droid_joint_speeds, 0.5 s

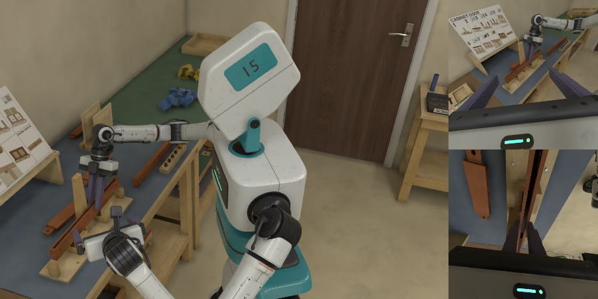R joints 41 51 -29 92 -103 86 144, 533 -292 114, 23 39 -89, -85 53 1, 20. L joints 45 29 -8 110 -88 91 -25, 475 90 353, 21 -87 -44, -97 -24 0, 128. Torso joints 379. Base. Camera 382 1006 1194, -20 -80 -56, -97 22 2

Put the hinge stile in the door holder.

[-0.04, -0.01, -0.01, -0.01, -0.02, -0.05, -0.02, 1.00, 0.00, 0.00, 0.00, 0.00, 0.00, 0.00, 0.00, 0.00, 0.000, 0.000, 0.000, 0.000]
